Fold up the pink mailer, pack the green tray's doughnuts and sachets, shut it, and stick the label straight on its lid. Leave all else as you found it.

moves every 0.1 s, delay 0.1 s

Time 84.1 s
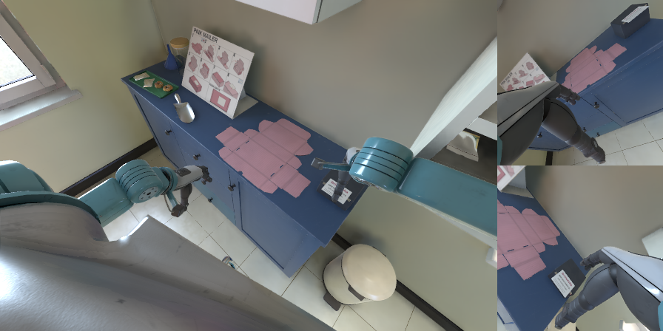C553 R559613321500600500549500587096t515488623i521606624m504606625e603561251 L459638326500600500451500413096t515512623i521394624m504394625e393590256 E529553

hold
B500503498
B501510492
B503520483
B504531475
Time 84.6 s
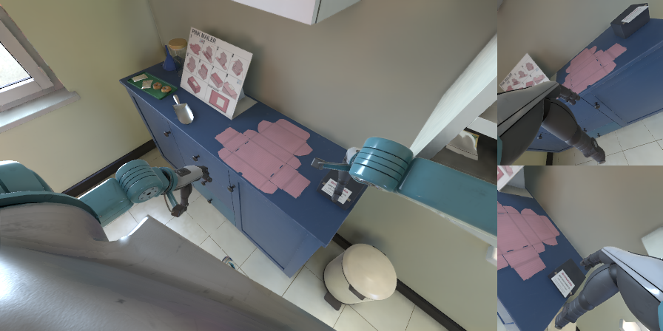C553 R559613321500600500549500587096t515488623i521606624m504606625e603561251 L459638326500600500451500413096t515512623i521394624m504394625e394590255 E529553

B506540467
B507548461
B508555456
B509559452
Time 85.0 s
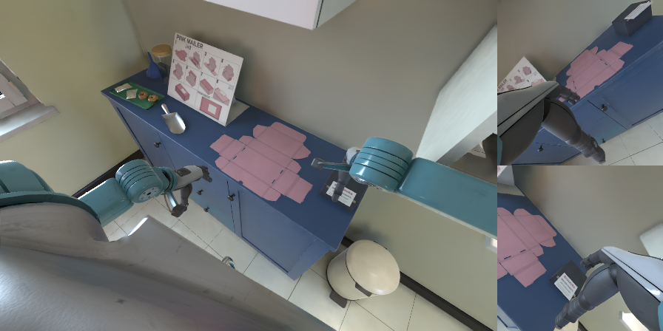C553 R559613321500600500549500587096t515488623i521606624m504606625e602561251 L459638326500600500451500413096t515512623i521394624m504394625e393590257 E529553

B510562448
B510565446
B510565446
B510564448
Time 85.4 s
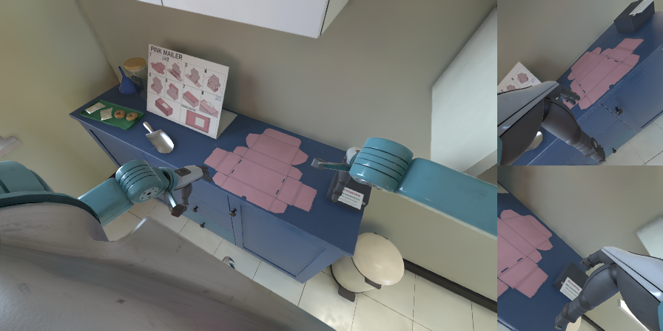C553 R559613321500600500549500587096t515488623i521606624m504606625e605561251 L460638326500600500451500413096t515512623i521394624m504394625e396590252 E529553

B510561450
B509557453
B508550458
B507543464
